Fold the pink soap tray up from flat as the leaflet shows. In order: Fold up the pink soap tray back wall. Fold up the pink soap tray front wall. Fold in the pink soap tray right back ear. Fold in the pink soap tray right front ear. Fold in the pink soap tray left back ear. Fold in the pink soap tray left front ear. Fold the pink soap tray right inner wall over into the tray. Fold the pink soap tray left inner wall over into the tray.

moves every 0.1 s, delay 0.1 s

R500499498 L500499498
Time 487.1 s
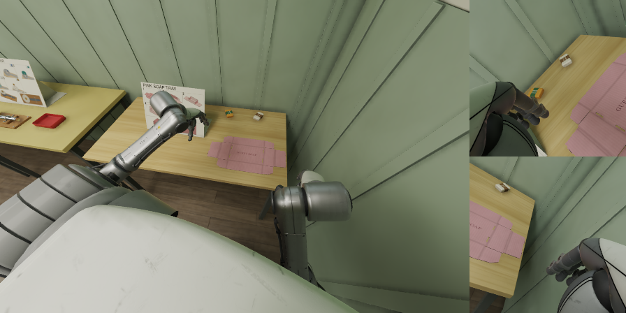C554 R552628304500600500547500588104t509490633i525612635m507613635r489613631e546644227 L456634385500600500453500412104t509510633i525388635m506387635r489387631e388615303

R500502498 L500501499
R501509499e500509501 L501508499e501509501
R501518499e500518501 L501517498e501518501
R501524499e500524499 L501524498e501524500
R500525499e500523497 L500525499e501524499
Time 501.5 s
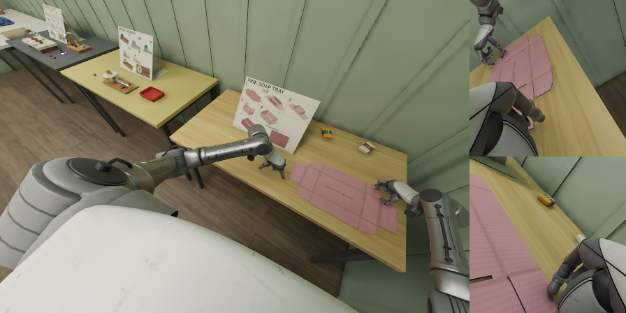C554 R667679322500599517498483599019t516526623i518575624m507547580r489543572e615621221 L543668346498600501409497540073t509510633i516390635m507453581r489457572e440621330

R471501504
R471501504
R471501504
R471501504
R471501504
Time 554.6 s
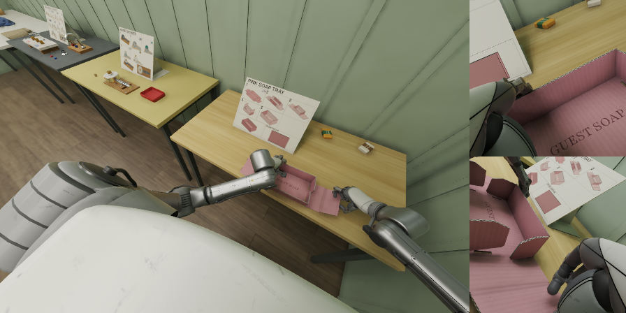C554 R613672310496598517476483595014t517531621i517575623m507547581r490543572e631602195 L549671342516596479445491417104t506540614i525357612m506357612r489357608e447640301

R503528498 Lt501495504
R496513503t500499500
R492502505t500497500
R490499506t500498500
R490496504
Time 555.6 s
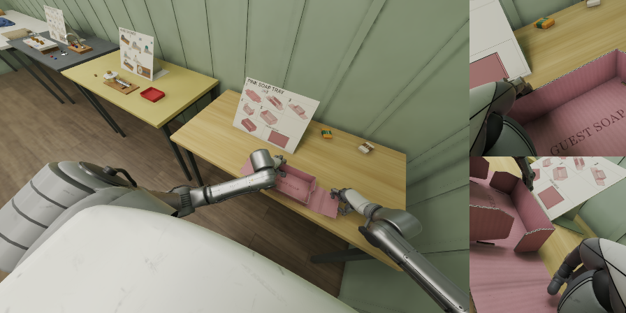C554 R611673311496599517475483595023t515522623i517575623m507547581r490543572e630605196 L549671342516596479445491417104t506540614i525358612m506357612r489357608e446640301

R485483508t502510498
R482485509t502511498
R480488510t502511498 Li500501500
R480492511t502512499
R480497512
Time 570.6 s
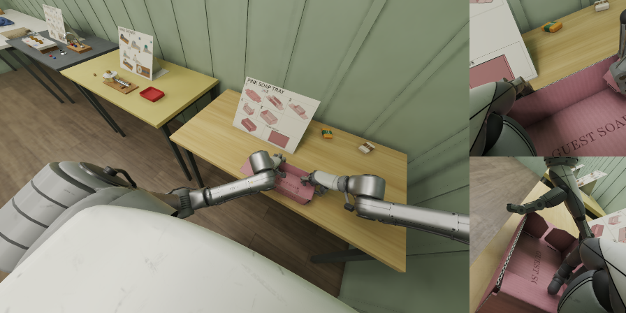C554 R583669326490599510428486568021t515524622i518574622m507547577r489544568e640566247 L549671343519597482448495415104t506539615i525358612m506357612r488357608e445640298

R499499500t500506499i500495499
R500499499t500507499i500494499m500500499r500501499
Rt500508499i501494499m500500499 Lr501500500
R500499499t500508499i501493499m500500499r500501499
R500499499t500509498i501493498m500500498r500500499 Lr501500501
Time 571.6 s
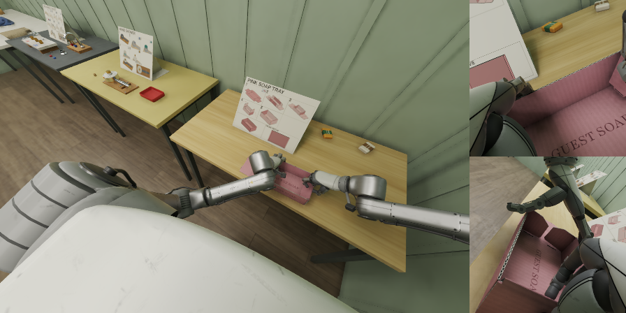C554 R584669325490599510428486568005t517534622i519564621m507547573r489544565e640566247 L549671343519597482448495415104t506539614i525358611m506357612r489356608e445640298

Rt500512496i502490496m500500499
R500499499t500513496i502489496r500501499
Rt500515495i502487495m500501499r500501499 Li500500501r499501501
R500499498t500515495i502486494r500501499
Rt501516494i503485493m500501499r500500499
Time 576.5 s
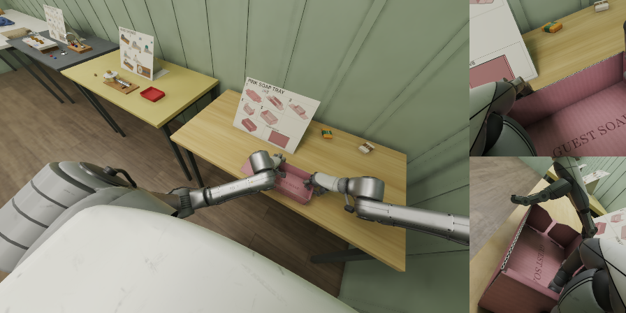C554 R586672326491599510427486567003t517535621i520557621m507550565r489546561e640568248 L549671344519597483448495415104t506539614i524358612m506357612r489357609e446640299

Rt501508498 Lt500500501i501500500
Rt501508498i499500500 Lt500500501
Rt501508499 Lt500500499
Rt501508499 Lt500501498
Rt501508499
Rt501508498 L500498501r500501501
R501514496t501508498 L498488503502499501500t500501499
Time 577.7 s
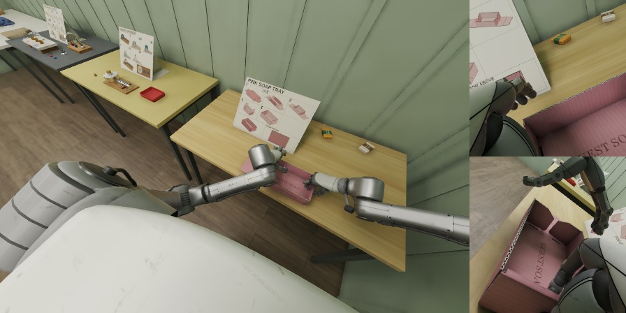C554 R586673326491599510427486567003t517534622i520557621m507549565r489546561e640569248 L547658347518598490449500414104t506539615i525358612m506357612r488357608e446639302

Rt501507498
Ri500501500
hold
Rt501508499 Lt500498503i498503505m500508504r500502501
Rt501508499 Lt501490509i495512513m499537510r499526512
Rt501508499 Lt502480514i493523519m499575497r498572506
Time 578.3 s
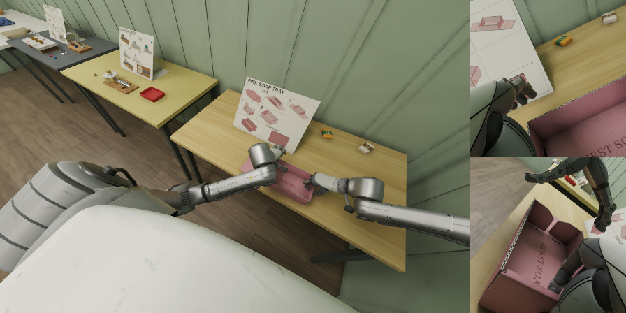C554 R586673326491599510427486567003t517534622i520558621m507549565r489546561e640569248 L547658346518598490449500414104t506538616i524359614m506362614r488358609e446639302

Rt501507498 Lt503476514i494524516m500581471r500591476
Rt501507498 Lt502482510i496520511m501556461r502570456
Lt501489505r503530462
Rt501507499 Lt501495502i499504502r501506483
Lm500502495r501501493
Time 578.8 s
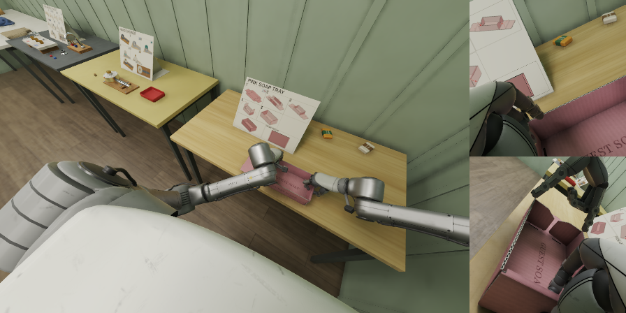C554 R586673326491599510427486567003t517534622i520558621m507549565r489546561e640569248 L547658346518598490449500414076t509512632i517387634m506452583r489456578e446639302

Lr500501495
Lt500497501i500501500
L495499504501502500500t501494501i500504501r500500498
L490498507502505500500t502491501i500506501
L491498506t502490500i500507500
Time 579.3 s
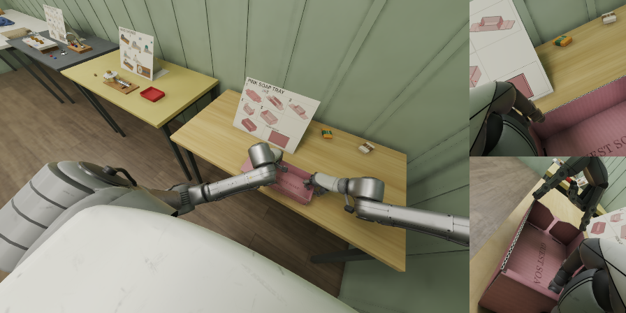C554 R586673326490599510427486567003t517534622i520558621m507549565r489546561e640569248 L545658347518598491447501415066t509506634i516394636m506453580r489457572e444638303

L496500503500502500500t502491500i500506499
Lt502491498
L500500500t502490495i500505499
Lt503490492i500507496
R500500500500500500500 Lt503490490i500510493
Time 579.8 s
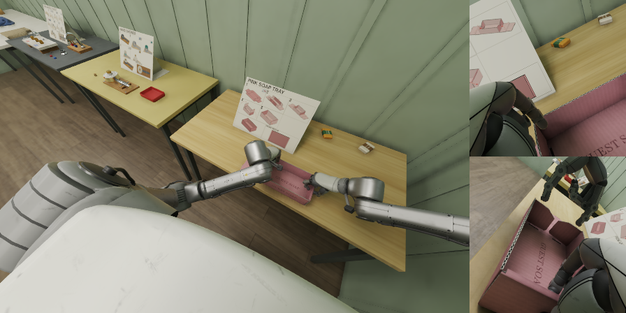C554 R586673326491599510427486567003t517534622i520558621m507549565r489546561e640569248 L544657348517598491445502417045t512490631i517404636m506453580r489456572e443638304

Lt502490493i499510490
Rt501507498i500499500 L500500500t502490496i500509491
Rt500506498i500497499 Lt501492499i500509495
Rt500506498
Rt500506498
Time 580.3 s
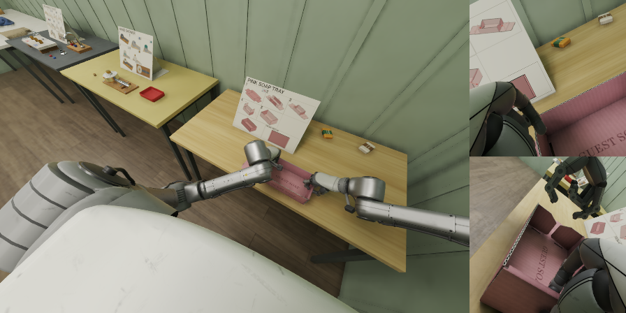C554 R585672326491599511427486567002t517536622i519559622m507550567r489546561e640568247 L544657348517598490445502417022t515475622i517420624m506453580r489456572e442638303

Rt500506498 Lt499502501
R498506497t500506498 L498499500t499506502i501504499m501500499r500500499
R498512495499500501500t500506498 L496498500501501500500t499506500i500502500m501500500r500501500
R498515494t500506498 L491498503501504500500t500501499i500502500r500501500
R498516494498501501500t500506499i500499500 L486498508502507499500m500500501r500500501
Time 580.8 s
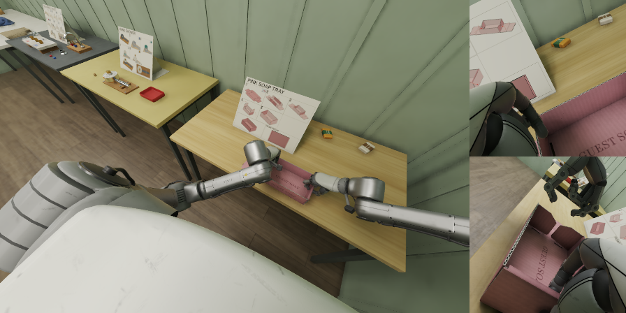C554 R585672326490599511427486567002t517536622i520558621m507550565r489546561e640569248 L543657348517598491444502417025t515480624i517425623m507453579r489457571e441638304

L483497512503508499500t501496499r500499500
L482497512503509500500t500498499i500501499
R498515494 L482497512503509500500t500496499i500504499m500500499r500500498
L482497512503509500500t500499500i500501500m499500500r500501500
L482497512503509500500t500499500
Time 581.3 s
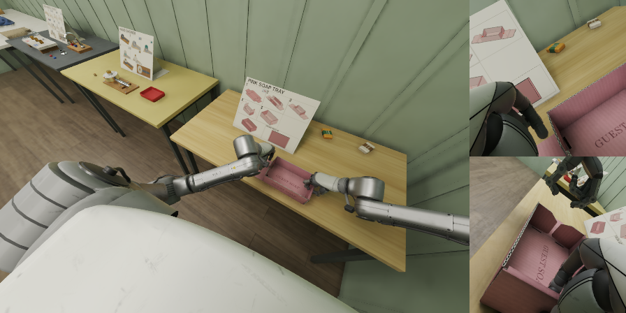C554 R586672326490599510427486567002t517535622i520558622m507550565r489546561e640568248 L534656354516598494432507427019t515476622i518427623m507453580r489456571e429633310

L482497512503509500500t500498500i499498500m500500501r500500501
L482498512503509499500i500499500
L482500512503508499500
L482501512503508500500
L482503511503509500500
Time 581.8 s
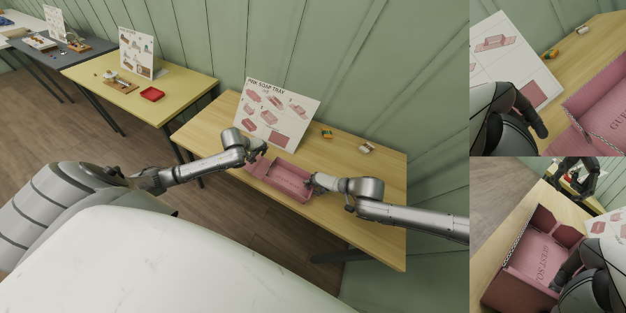C554 R586672326490599510427486567002t517535622i520558622m507550565r489546561e640568248 L525655361516599497422511439018t516474622i517425623m507453580r489457572e417627315

L483506511503509500500
L485511510503509500500
L487514509503509500500
L490517506503509500500
L492519505503508500500
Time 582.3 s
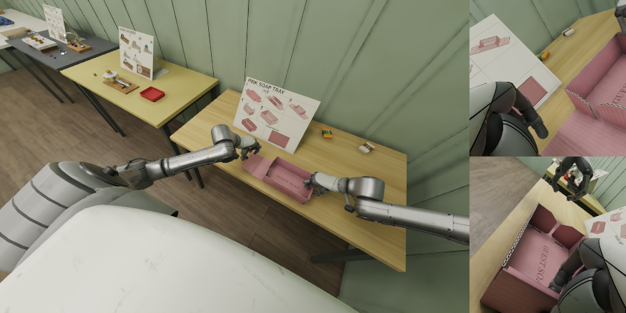C554 R586672326490599510427486567002t517535622i520558622m507550565r489546561e640568248 L518660366516599500413514453018t516473622i517425623m507453580r489457572e408620318

L494520503503509499500
L495520503503509499500
L496521502503509500500
L497520502503508500500
L497521502503509500500
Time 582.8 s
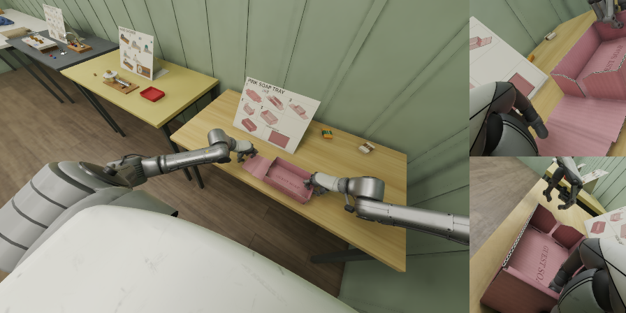C554 R586672326490599510427486567002t517535622i520558622m507550565r489546561e640568248 L515671368516599503407516468018t516473622i517425623m507453580r489457572e405617320

L497516502503507500500
L498508501
hold
hold
hold
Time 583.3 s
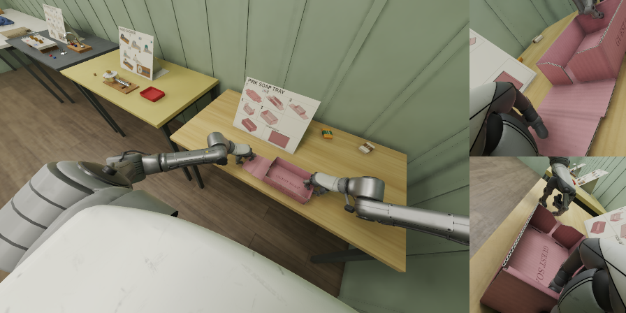C554 R586672326490599510427486567002t517535622i520558622m507550565r489546561e640568248 L514676369517598505405517476018t516473622i517425623m507453580r489457572e405615322

hold
hold
L502499499
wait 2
L500500499
hold
L500501500
L500506501500501500500
L500512502
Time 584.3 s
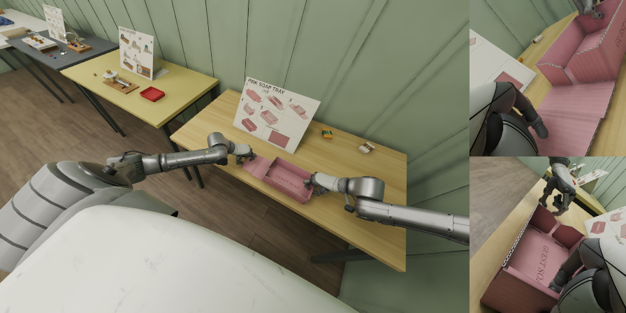C554 R586672326490599510427486567002t517535622i520558622m507550565r489546561e640568248 L514676369517598505404517476018t516473622i517425623m507453580r489457572e405616322

L502510500500501500500
L506503497
L508501494
L509501494t500500501
hold
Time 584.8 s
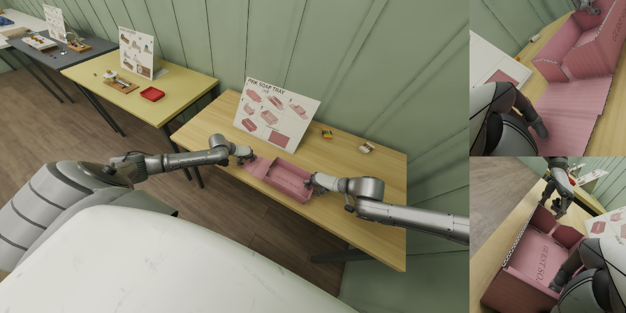C554 R586672326490599510427486567003t517535622i520558622m507550565r489546561e640568248 L516679368517599504404517477020t515476622i517425623m507453580r489457572e408617322

Rt501507498
Rt501507498 L504500495t501494500
Rt501507498 L504498496
L503496496t501492500
Rt501508499 L504492497t502491499
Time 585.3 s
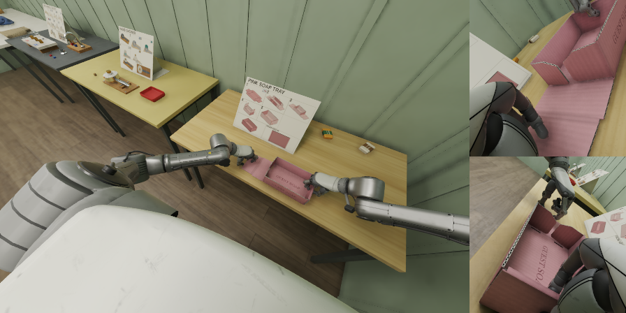C554 R586672326490599510427486567003t517535622i520558622m507549564r489546561e641568248 L516678368516599504404517478023t515479623i517425623m507453580r489457572e408616322

Rt501508499 L505487496t502490499
Rt501508499 L507484495t502489498
L509483494t502488498
Rt501508498 L510483494t502487497
Rt501508498 L503488498
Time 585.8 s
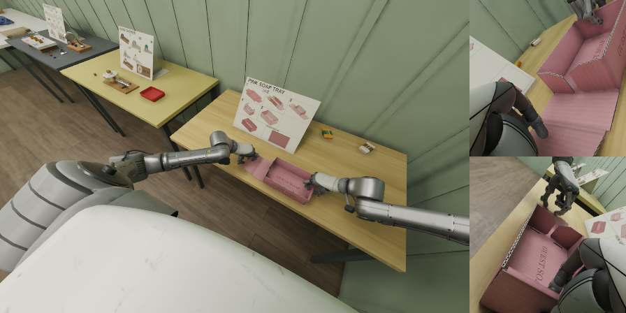C554 R586672326490599510427486567003t517535622i520558622m507549565r489546561e641568248 L518672367516599504404517478022t515478623i517425623m507453580r489457572e407615323

Rt501508498 L495496503t503486497
Rt501508498 L489515507
Rt501508498 L490531507
Rt501508498 L497528502t501496499
Rt501508498 L505513497t500499499
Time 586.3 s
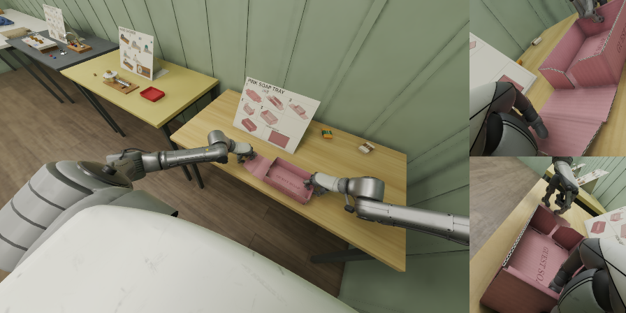C554 R586672326490599510427486567003t517534622i520558622m507549564r489546561e640568248 L514678369517599504404517477011t517466621i517425623m507453580r489457572e406615323

L509502494t500500499
L511499493t500500499
Rt501508499 L509495494
L507491495t501495499
L506487496t501492499
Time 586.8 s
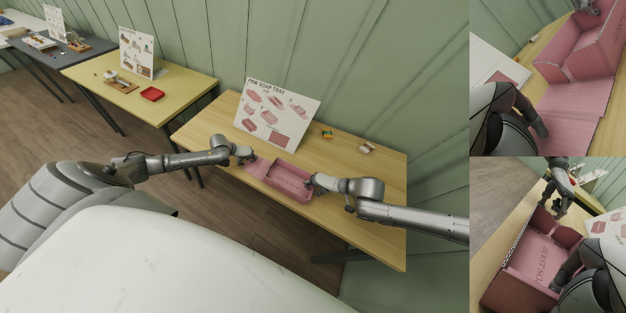C554 R586673325490599510427486567003t517534622i520558622m507549564r489546561e641568248 L516678368517599504404517478021t515477622i517425623m507453580r489457572e408616322

L507484495
L509483494t502490499
L512482493
L515483491t502489498
L517485489t502488498
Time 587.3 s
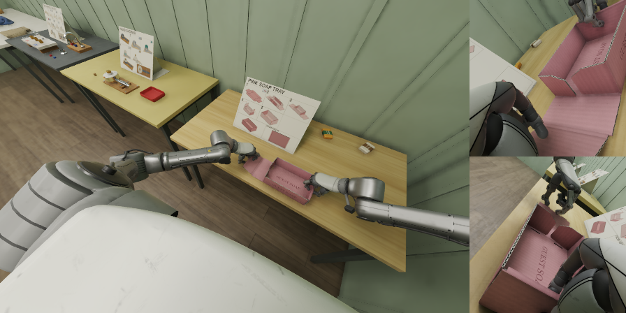C554 R586673326490599510427486567003t517534622i520557622m507549564r489546561e641568248 L519670367516599505404517478022t515477623i517425623m507453580r489457572e408616323

L519488488t502487498
L521492487
L522496487t502487499
L521498488
Rt501508498 L517499490t501497500
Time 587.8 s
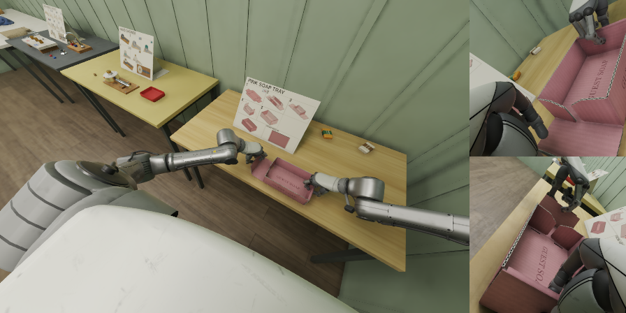C554 R586673326490599510427486567003t517534622i520558622m507549564r489546561e640568248 L527665361517599504404517477011t517466621i517425623m507453580r489457572e414619323

Rt501508498 L515501491t500499500
Rt501508498 L510501494t500501500
Rt501508498 Lt500502500
Rt501508498 Lt500503500
Rt501508498 Lt500503500
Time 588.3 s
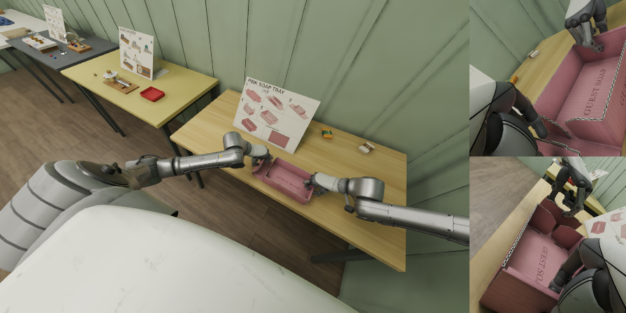C554 R586673326490599510427486567003t517534622i520557622m507549564r489546561e640568248 L532666358517598504404517477013t517469622i517425623m507453580r489457572e417622322

Rt501508498 Lt500503500
hold
Lt500501501
Lt500501501
L496493505499496500500t499504500i499496500
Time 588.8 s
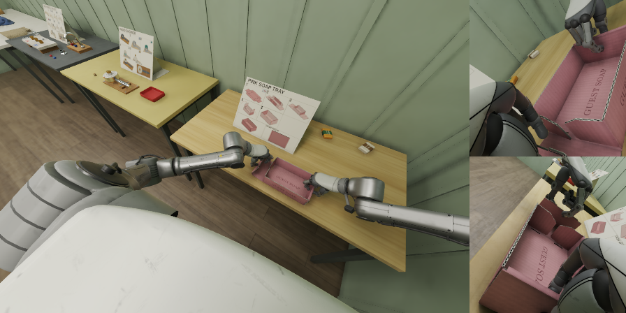C554 R586673326490599510427486567003t517534622i520557622m507549564r489546561e640569248 L532666358517598504404517477018t516473622i517425623m507453580r489457572e417622322

L488481514498489499500t499508500i499493500
L479477519496484498500t498511502i499491502
L472484520495482497500t498510502
L470494519494481497500t499507501
L472500517494481497500t500500499
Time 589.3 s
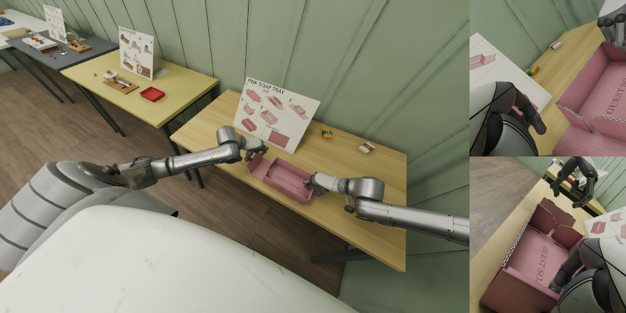C554 R586673326490599510427486567003t517534622i520557622m507549564r489546561e640569248 L523658366519598502412518455035t514486624i516416625m507453581r489457572e411622317

L477503513493482498500t501497500
L481507510492483499500
L485513508491483498500t500498500
L488520506491483497500
L492526504490485496500
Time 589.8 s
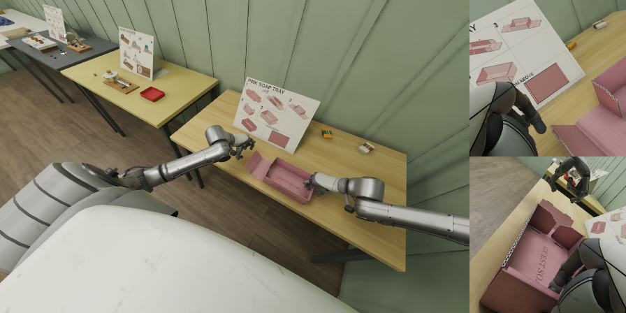C554 R586673326490599510427486567003t517534622i520557622m507549564r489546561e640569248 L512662372524597494432513428032t514483624i516416625m507453581r489457572e410628308

L496530502489487494500
L503531498489490492500
L510529492490494491500
L519521487492499491500
L526512484495502491500
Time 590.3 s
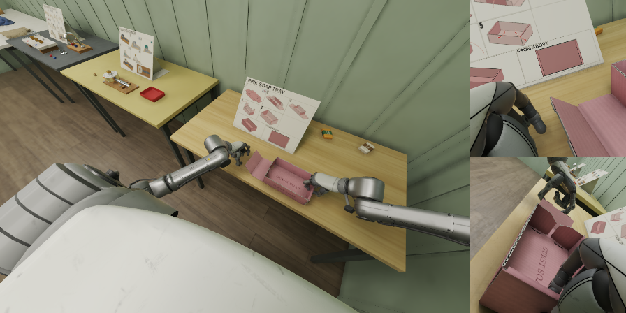C554 R586673326490599510427486567003t517534622i520557622m507549564r489546561e640569248 L514676370538591481446505416032t514483624i516416625m507453581r489457572e415634300

L526504485500502491500
L518499488505501492500
L510496491510499492500
L506495493514498491500
L504496493516498490500
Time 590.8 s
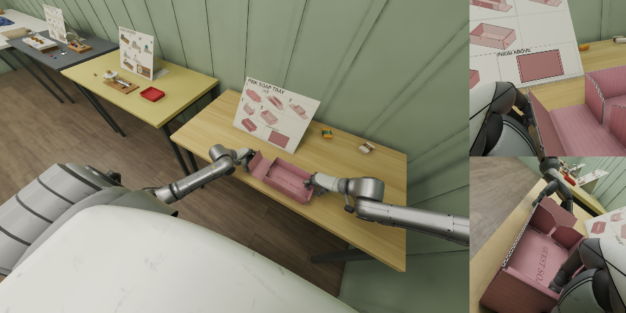C554 R586673326490599510427486567003t517534622i520557622m507549564r489546561e640569248 L524677364551585486446518418032t514483624i516416625m507453581r489457572e419638291

L503496493516498490500
L504496493515497490500
L505496492514495491500
L510493491511494495500i501502499
L516487490508494502500
